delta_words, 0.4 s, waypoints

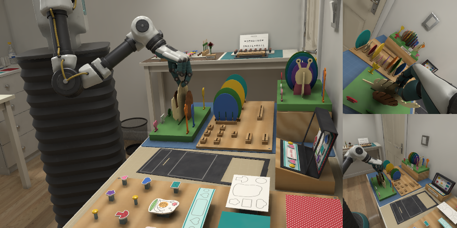R 14 245 1068, 6 100 -6, 95 -8 -30, 0, tips 15 41 124, 24 53 125, 6 53 125, -10 42 56, -22 42 51. Base. Camera 383, -3 31 95, 100 9 0

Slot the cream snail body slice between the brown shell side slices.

R down 8 tipnear 1t502520491i497489495m499489494r500500500l500500500 B500500500
